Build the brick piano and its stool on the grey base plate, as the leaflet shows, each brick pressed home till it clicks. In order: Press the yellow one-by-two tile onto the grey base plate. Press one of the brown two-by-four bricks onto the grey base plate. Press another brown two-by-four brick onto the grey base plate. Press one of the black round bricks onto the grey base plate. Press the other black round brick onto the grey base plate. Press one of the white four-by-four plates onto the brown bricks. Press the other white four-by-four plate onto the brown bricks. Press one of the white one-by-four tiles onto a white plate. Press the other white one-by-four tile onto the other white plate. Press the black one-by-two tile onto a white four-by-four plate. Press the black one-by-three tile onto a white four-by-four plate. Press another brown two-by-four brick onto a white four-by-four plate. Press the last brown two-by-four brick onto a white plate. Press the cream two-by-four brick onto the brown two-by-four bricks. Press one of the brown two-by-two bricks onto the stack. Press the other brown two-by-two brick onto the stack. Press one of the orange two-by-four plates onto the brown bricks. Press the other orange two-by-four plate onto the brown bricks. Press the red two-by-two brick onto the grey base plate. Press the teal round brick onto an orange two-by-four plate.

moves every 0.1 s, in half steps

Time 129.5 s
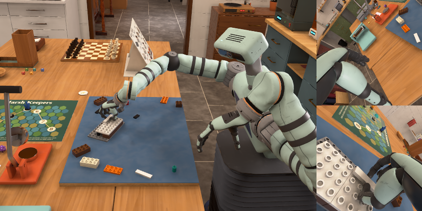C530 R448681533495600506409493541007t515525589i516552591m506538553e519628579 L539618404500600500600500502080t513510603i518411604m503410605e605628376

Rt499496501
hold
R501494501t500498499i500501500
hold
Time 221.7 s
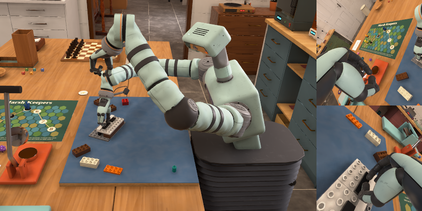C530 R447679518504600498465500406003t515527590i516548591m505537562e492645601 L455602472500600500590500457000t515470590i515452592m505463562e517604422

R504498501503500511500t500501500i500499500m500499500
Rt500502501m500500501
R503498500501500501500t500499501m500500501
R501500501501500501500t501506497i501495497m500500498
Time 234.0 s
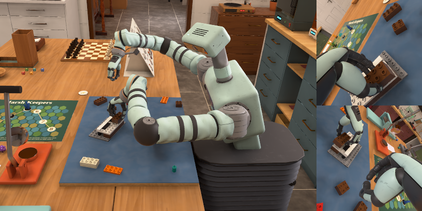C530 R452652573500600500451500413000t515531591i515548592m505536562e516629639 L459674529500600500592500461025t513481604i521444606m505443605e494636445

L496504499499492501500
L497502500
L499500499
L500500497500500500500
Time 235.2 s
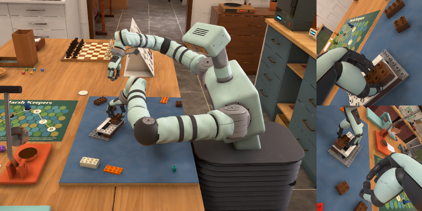C530 R452652573500600500451500413000t515531591i515548592m505536562e516629639 L458676529499600500593501464025t513482604i521444605m505443605e494637447

L503512497
L503516497t504470489
L501518499
L501520499
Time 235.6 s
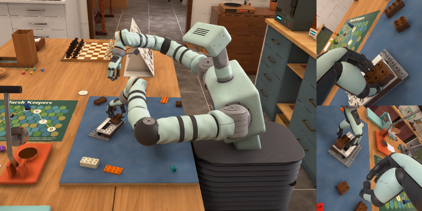C530 R452652573500600500451500413000t515531591i515548592m505536562e516629639 L458677529499600500593501464025t513482604i520444605m505443605e494638447

L503522497
hold
hold
L503514497
L503508497
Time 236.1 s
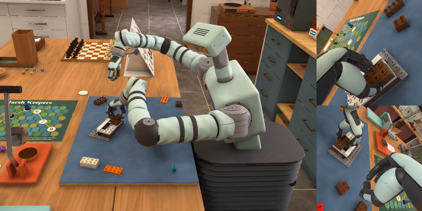C530 R452652573500600500451500413000t515531591i515548592m505536562e515629639 L458677529499600500593501464025t513482604i521444605m505443605e494638447

L503504497
L503500497
hold
Lt502470489
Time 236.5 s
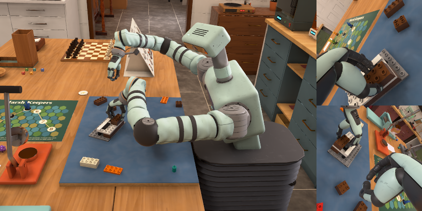C530 R452652573500600500451500413000t515531591i515548592m505536562e516629639 L458677529499600500593500464025t513482604i521444605m505443605e494637447

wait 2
L504500498t502477493i498513496m499511496
L503498497t501492499i499504499m500504499
Lt500501500i500499500m500499500
L504496498t500501500i500499500
Lt500501500i500498500m500498500
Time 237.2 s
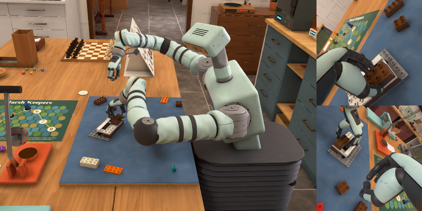C530 R452652573500600500451500413000t515531591i515548592m505536562e516629639 L458677529500600500593500464030t513484605i521442606m505441605e494637447

L501494499t500502500i500498500m500498500
L501480499t500505500i500494500m500495500
L503464497i500494500m500494500
L501446484t500502500m500496500
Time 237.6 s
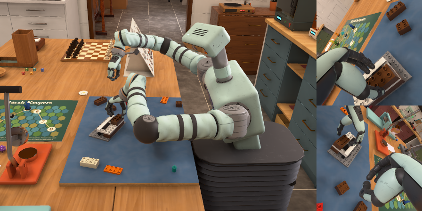C530 R452652573500600500451500413000t515531591i515548592m505536562e516629639 L458671528500600500593500464039t513488605i521436606m505436605e494635447

L501434466
L498442439t500499500
L496458414
L496468402t500499500
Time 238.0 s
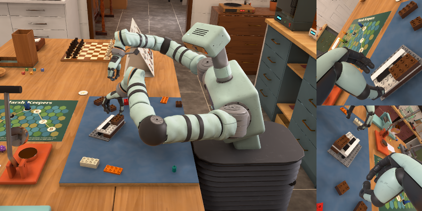C530 R452652573500600500451500413000t515531591i515548592m505536562e516629639 L457660513499600500593501464040t513487605i521435606m505435605e498629436

L496474402
L496478402
L494482401
L496482400
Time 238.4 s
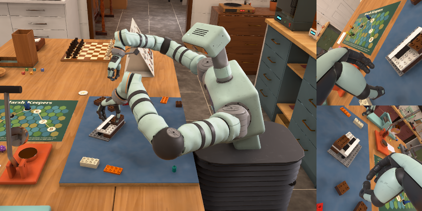C530 R452652573500600500451500413000t515531591i515548592m505536562e516629639 L456656492499600500593501464039t513487605i521435606m505435605e509628419

L496482400
L494484401
L496486402
L496488408
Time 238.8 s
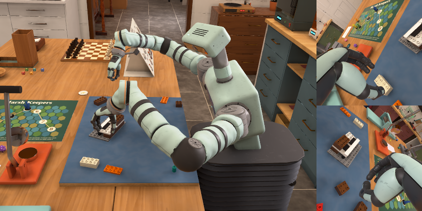C530 R452652573500600500451500413000t515531591i515548592m505536562e516629639 L454653470499600500593501464039t513487605i521435606m505435605e522627407

L496488414
L497490428
L498492448
L500494473
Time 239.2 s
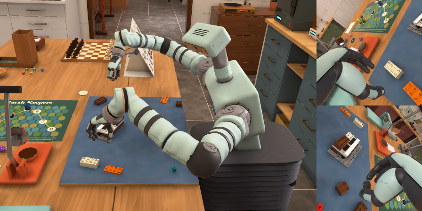C530 R452652573500600500451500413000t515531591i515548592m505536562e516629639 L453652455499600500593501464039t513487605i521435606m505435605e530627401

hold
L501498501
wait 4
L501498501
hold
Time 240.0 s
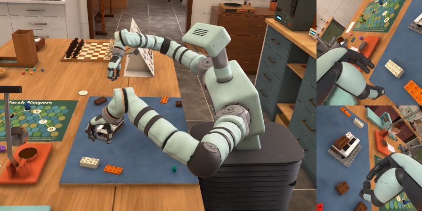C530 R452652573500600500451500413000t515531591i515548592m505536562e516629639 L453652455500600500593500464039t513487605i521435606m505435605e531627401

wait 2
Rt500499501i500501502m500500501
Rt500492507i499510509m499501508
Rt499479514i500524514m498512530
Rt501469512i503535510m498537540
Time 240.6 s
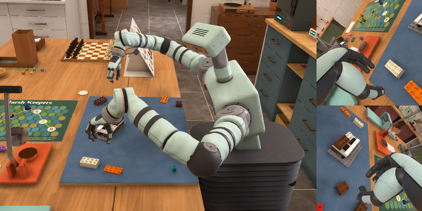C530 R452652573500600500451500413022t514518601i515565604m504540582e516629639 L453652455500600500593500464039t513487605i521435606m505435605e531627401

Rt500468505i504528503m499549532
Rt499478500i505517499m502537514
Rt498489499i503507498m502521501
Rt498495499m502510499
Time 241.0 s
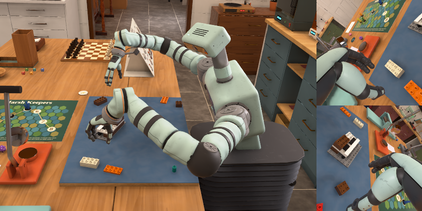C530 R452652573500600500451500413081t513491604i520587605m505585605e516629639 L453652455500600500593500464039t513487605i521435606m505435605e531627401

hold
R501498501500504500500t500506501i500498500m500496500
R496500504500516500500t500512501i500493500m500488500
R491504508500530500500t500515501i500491500m500487501
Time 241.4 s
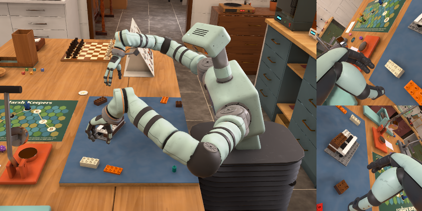C530 R451652574500600500444500417070t513498605i519580607m505581605e516629639 L453652455500600500593500464039t513487605i521435606m505435605e531627401

R488506508500536500500t500512500m500487500
R488508508500536500500t500510500i501492499m500489500
R486508509500534500500i501491500m500495500
R486506509501534501500t500503500i500501500m500499500
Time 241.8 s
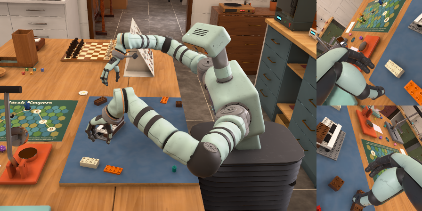C530 R447655575501600500423500436047t513510605i520570606m505570605e517628640 L453652455500600500593500464039t513487605i521435606m505435605e531627401

R488506508501536501500t500510499i499499500m500496499
R489508509500536500500t500501500i500498500m500498500
R489508509500536500500t500506500m500496500
R488506508500536503500t500497500m500500501e494488492
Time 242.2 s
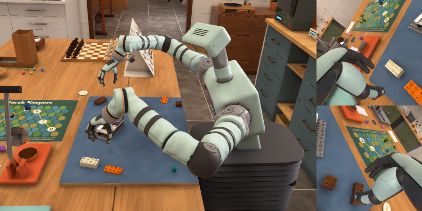C530 R444657577501600500408500460041t513515604i520569606m505566605e517627639 L453652455500600500593500464039t513487605i521435606m505435605e531627401

R488508508501536501500i500498499m500501500e491490489
R488508508500534500500
R488508508500534500500t500498500
R489510509501536501500
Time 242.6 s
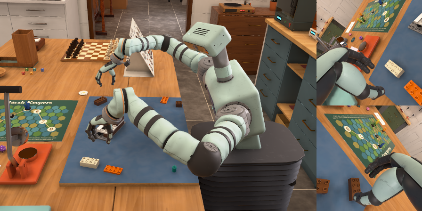C530 R441660579501600500401501486043t513512604i520567605m505568605e515625637 L453652455500600500593500464039t513487605i521435606m505435605e531626401

R488508508501536501500
R488508508500536500500
R488508508500536500500
R489510509501536501500
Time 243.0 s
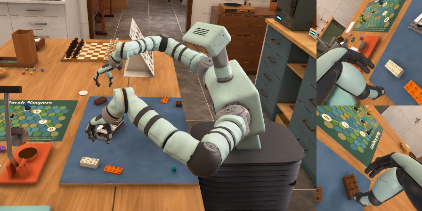C530 R438662581501600500401501514044t513511604i520567605m505568605e512624634 L453652455500600500593500464039t513487605i521435606m505435605e531626401

R489510509501534501500
R486510509501534501500
R488512508500536500500
R488512508500536500500
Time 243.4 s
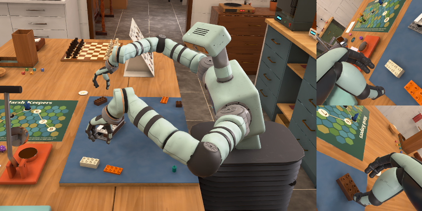C530 R434666583501600500409501541044t513511604i520567605m505568605e508624629 L453652455500600500593500464039t513487605i521435606m505435605e531626401

R488512508501536501500
R489516509501534501500
R491530508500528500500
R495544506500520500500
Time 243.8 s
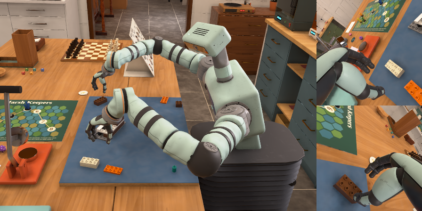C530 R432672584501600500421500561044t513511604i520567605m505568605e504624624 L453652455500600500593500464039t513487605i521435606m505435605e531626401

R499546504501510501500
R501536501
R503520500
hold
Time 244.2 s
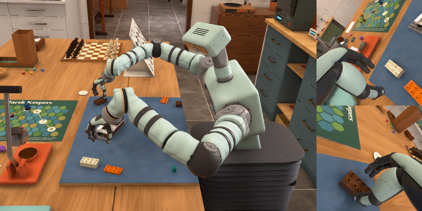C530 R431679585500600501423500563044t513511604i520567605m505568605e503628623 L453652455500600500593500464039t513487605i521435606m505435605e531626401

hold
hold
R501510501497500500500
R501522501
R503522500
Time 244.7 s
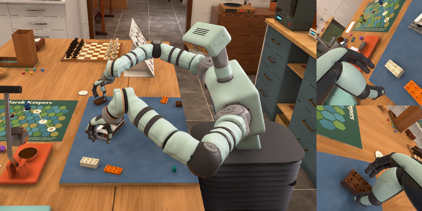C530 R431682585500600500423500563044t513511604i520567605m505568605e503630624 L453652455500600500593500464039t513487605i521435606m505435605e531626401

R503518500
R503508500
hold
hold
Rt500503500i500498500m500497500
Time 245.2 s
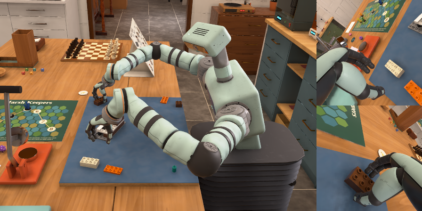C530 R431684584500600500423500563044t513511604i520567605m505568605e502631623 L453652455500600500593500464039t513487605i521435606m505435605e531626401

Rt500505500i500495500m500495500
Rm500495500
Rt500504500i500495500m500495500
Rt500504500i500496500m500495500
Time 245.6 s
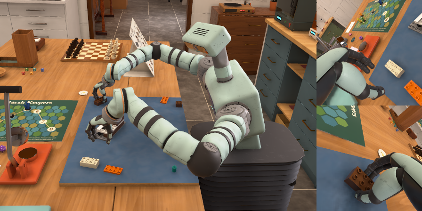C530 R431685584500600500423500563033t513516604i520562605m505562605e502631623 L453652455500600500593500464039t513487605i521435606m505435605e531626401

Rt500504500i500496500m500495500
Rt500504500i500496500m500495500
Rt500499500i500499500m500501500
Rt500510498i499497499m500496498
Rt501522494i499492498m499490496
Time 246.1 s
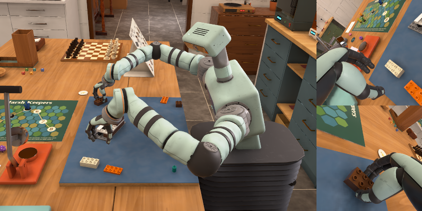C530 R431684584500600500423500563028t513519604i520559605m506559605e502631623 L453652455500600500593500464039t513487605i521435606m505435605e531626401

R501494501t503530490i498487497m499486495
R501476501t503528490
R504452501t503528490i499485496m500485495
R504426501i499485496
